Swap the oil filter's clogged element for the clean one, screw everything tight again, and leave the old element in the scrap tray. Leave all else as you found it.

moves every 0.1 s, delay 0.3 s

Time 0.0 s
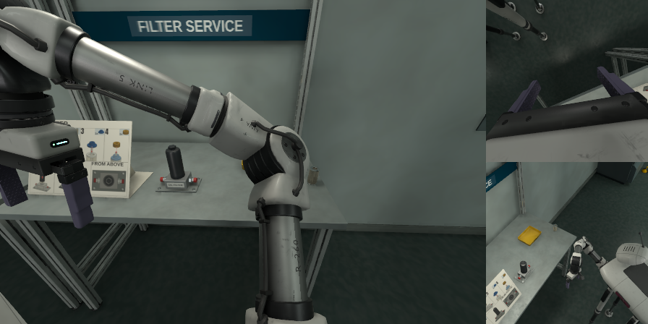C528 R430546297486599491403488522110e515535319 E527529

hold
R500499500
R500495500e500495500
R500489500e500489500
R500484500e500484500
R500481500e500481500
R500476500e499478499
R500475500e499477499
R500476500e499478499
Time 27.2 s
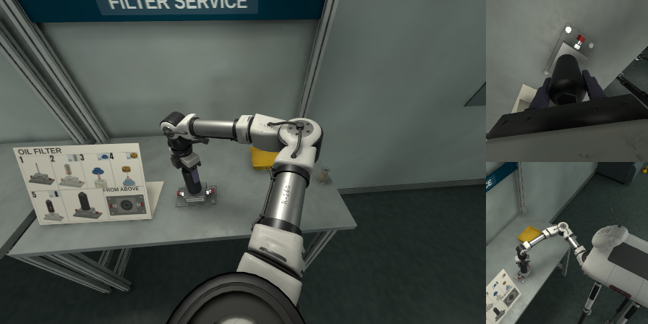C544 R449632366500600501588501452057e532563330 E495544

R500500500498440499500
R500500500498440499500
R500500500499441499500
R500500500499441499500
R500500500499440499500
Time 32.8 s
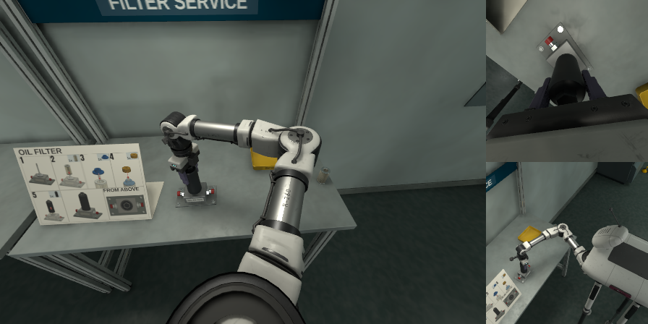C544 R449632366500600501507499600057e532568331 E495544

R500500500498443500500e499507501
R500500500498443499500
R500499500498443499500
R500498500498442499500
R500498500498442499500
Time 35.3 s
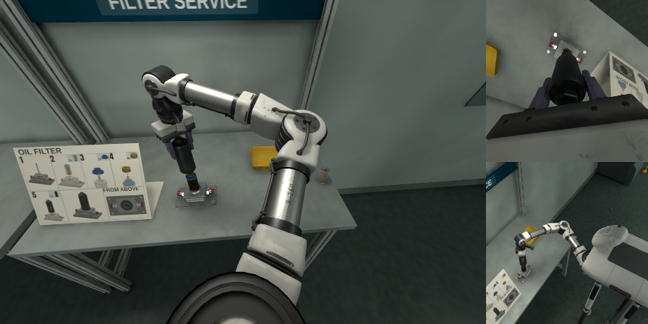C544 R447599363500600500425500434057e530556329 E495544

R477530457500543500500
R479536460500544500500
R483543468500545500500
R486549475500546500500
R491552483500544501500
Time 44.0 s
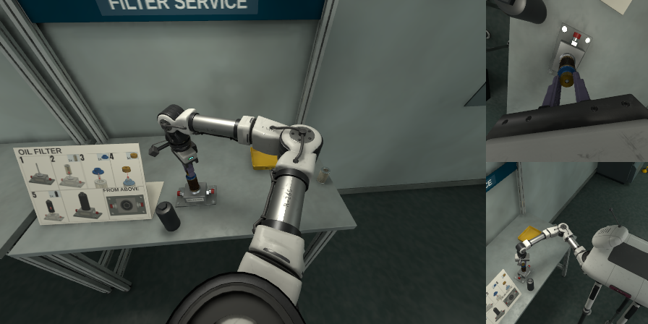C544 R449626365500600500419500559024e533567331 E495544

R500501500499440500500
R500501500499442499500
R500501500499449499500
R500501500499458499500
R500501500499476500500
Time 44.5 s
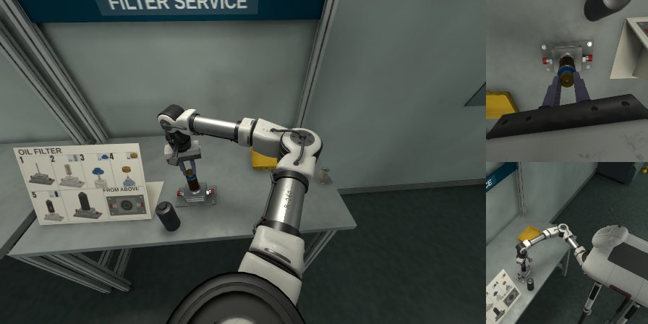C544 R449626365500600501415500447024e533569331 E495544

R500501500499492500500
hold
hold
R499501500500500500511
hold
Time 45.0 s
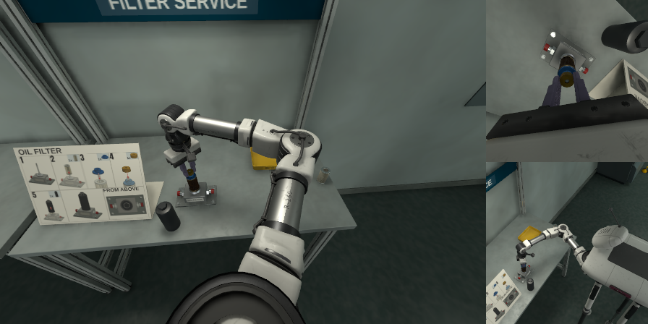C544 R449626366500600501435501424024e533570331 E495544

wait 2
R500500500
hold
R500499500500509500500
R500500500500525499500
R500501500500540499500
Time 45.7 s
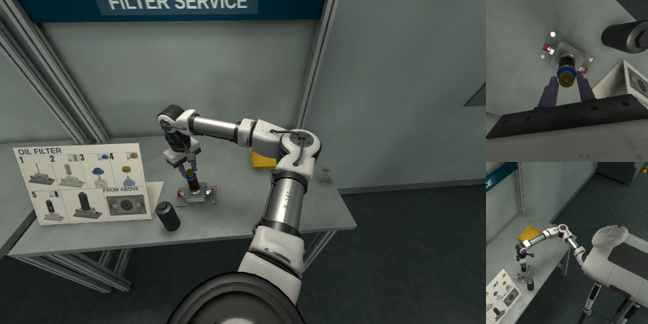C544 R449626365500600500435500424035e533570331 E495544

R500500500500551500500e500500500
R500500500501557500500
R500500500501560500500
R500500500501560500500
R500500500501559500500
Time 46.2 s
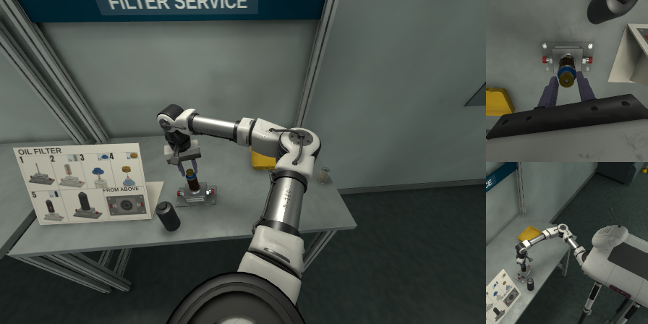C544 R449626365501600500401501490035e532569331 E495544

R500500500500559500500
R500500500500560500500
R500500500501560500500
R500500500501559500500
R501500500501559500500e499496500
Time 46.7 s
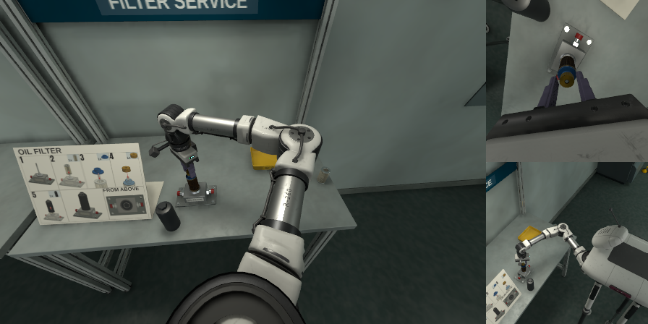C544 R449626365500600499447501585035e532565331 E495544

R500500500500560500500
R500500500500560500500
R500500500501560499500
R500500500501559499500
R500500500501559500500
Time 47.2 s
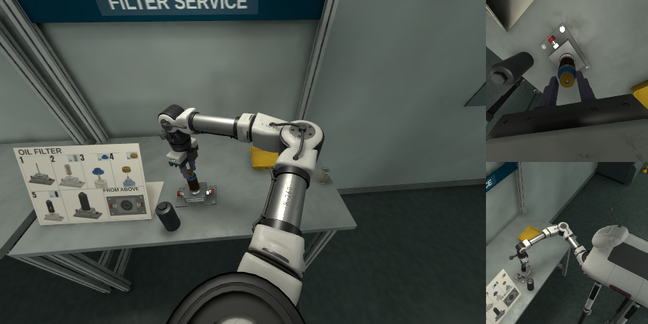C544 R449626365500600500562501578035e532563330 E495544

R500500500500560500500
R500500500500560500500
R500500500501559500500
R500500500501559499500
R500500500500560500500e497492499
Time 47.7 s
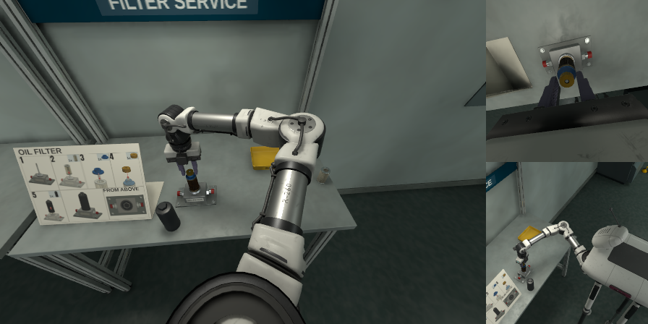C544 R449626365499600500599501490035e531557330 E495544

R500500500500560500500
R501500501501555500500
R500500500501547499500
R500500500500533500465
R500499500500515500500
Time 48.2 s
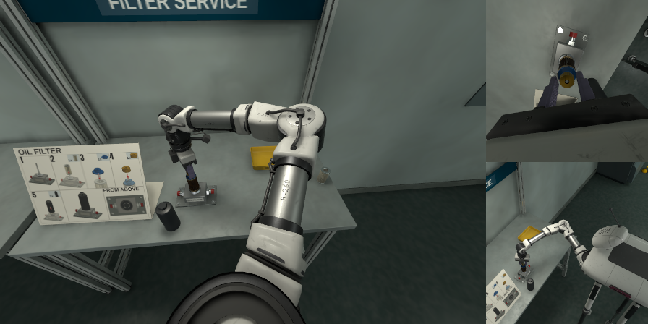C544 R449627366500600501529501404035e530552328 E495544

R501500500500504500500
hold
hold
hold
R500500500500491500500
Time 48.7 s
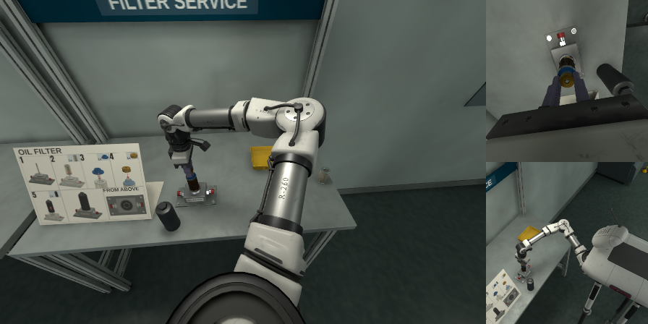C544 R449626365500600500507500400024e529550328 E495544

R500500500500475500500
R500500500499459500500
R500500500499448500500
R500500500499443500500
R500500500499441500500
R500500500499440500500e503516503
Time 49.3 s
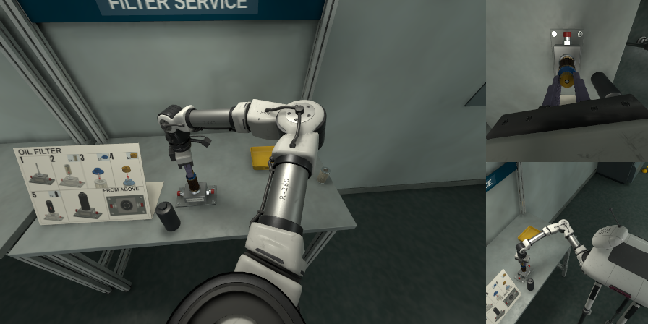C544 R449626365500600501550501413024e530553329 E495544

R500500500498440500500
R500501500498441500500
R500501500499441500500
R500501500499440500500
R500501500499440500500
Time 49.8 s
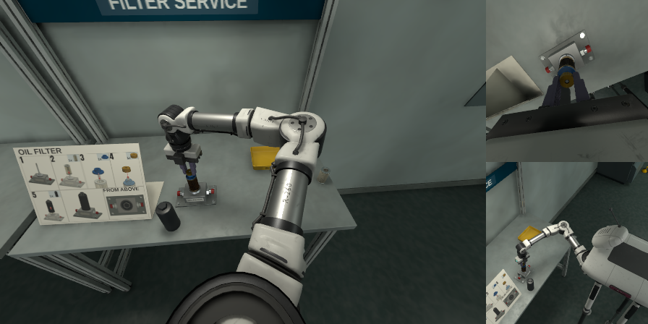C544 R449626365499600500600501505024e532559330 E495544

R500501500499440500500
R500501500499440500500
R500501500499441500500
R500501500498441500500
R500501500498440500500
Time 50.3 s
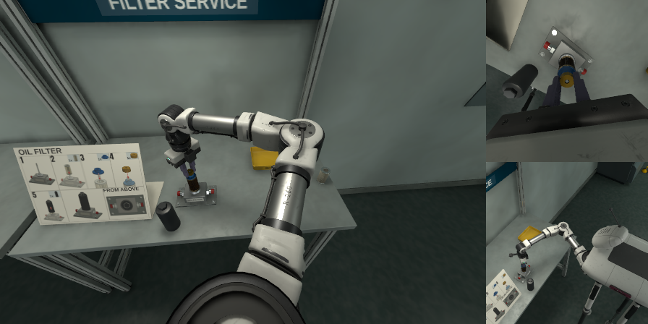C544 R449626366500600501528500596024e532563330 E495544

R500501500499440500500
R500501500499440500500
R500501500499441500500
R500501500499441499500
R500501500498440499500
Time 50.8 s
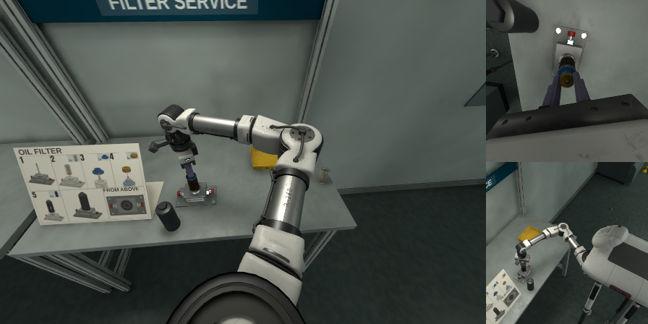C544 R449626365500600501435499576024e533567331 E495544

R500501500498440499500
R500501500499440500500
R500501500499445500500e499507501
R500501500499453500500
R500501500499467500500
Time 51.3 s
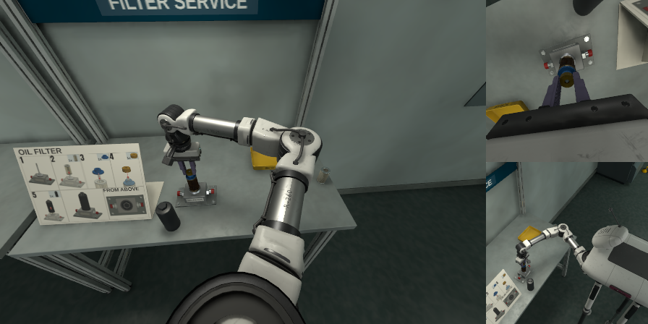C544 R449626365500600500403500475024e533569331 E495544

R500501500500484500500
hold
hold
R500501500499501500511
hold
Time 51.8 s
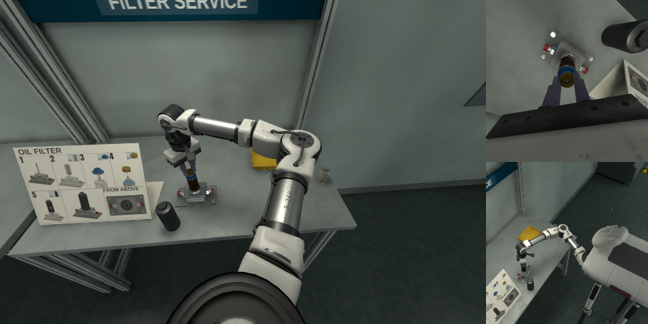C544 R449626365500600501435500424024e533570331 E495544

R500501500500500500500
hold
R500500500500503500500
R500499500500517500500
R500500500500533499500
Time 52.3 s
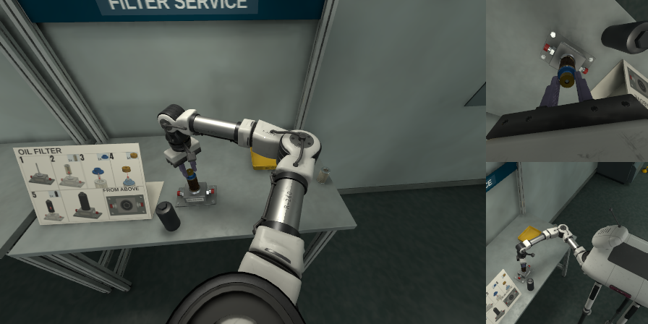C544 R449626365500600500435500424035e533570331 E495544

R500500500500547499500
R499500500501555500500
R500500500501558500500
R500500500501559500500
R500500500501560500500e500499500
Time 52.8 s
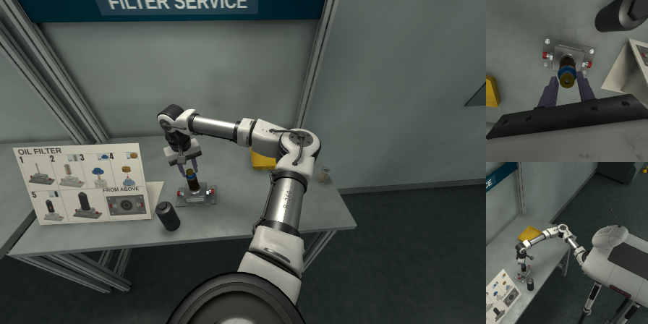C544 R449626365501600500405501469035e532568331 E495544

R500500500500560500500
R500500500500560500500
R500500500501559500500
R500500500501559500500
R500500500501560500500
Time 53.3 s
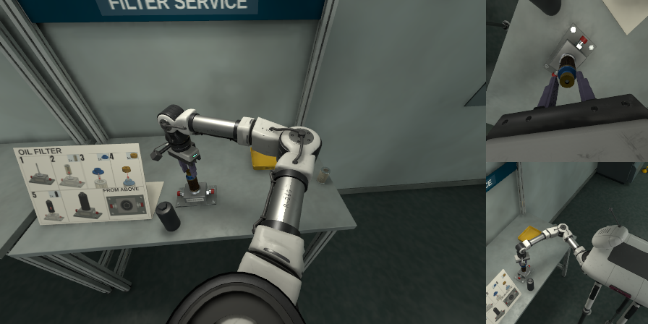C544 R449626365500600499430501571035e532567331 E495544

R500500500500560500500
R500499500500559500500
R500499500501559499500
R500500500501560499500
R499500500501560500500
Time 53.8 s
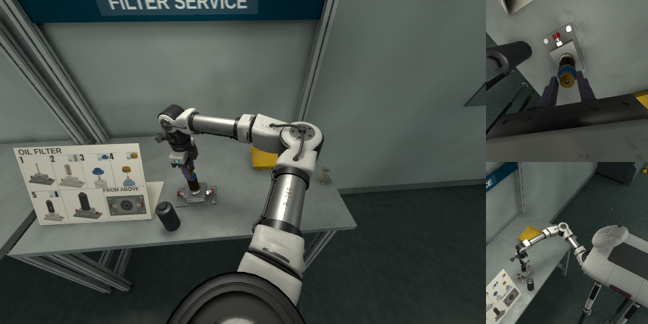C544 R449626365499600499533501594035e532563330 E495544

R500500500501560500500
R501500500500559500500
R500500500500559500500
R500500501501560500500
R500500500501560499500
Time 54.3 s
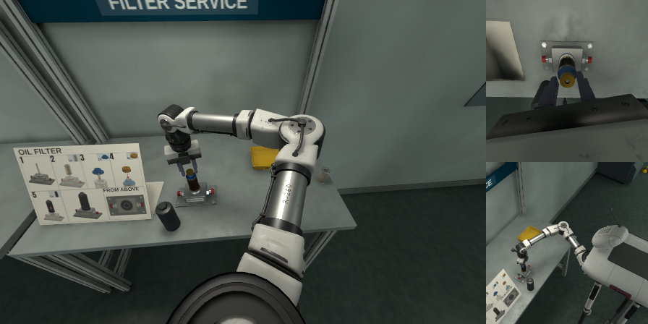C544 R449626365500600500599500512035e532558330 E495544

R500500500500559500500e497492499
R500500500500558500500
R500499500501552500500
R500499500501541499465
R500500500500524500500
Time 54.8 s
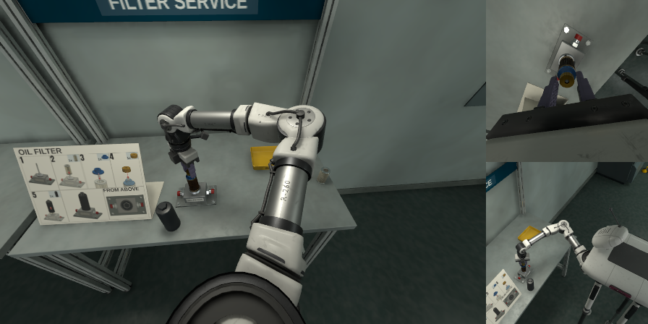C544 R449626366500600500555500416035e530553329 E495544

hold
hold
hold
hold
R501500501500497500500
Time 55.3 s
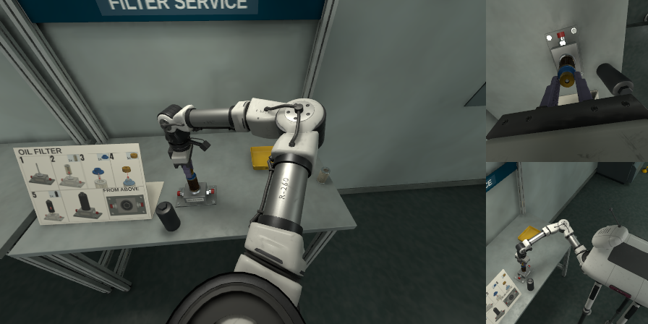C544 R449626365500600500508500400024e530550328 E495544

R500500501500484500500
R500500501500467500500
R500500501500453500500
R500500501499444500500
R500500501499441500500
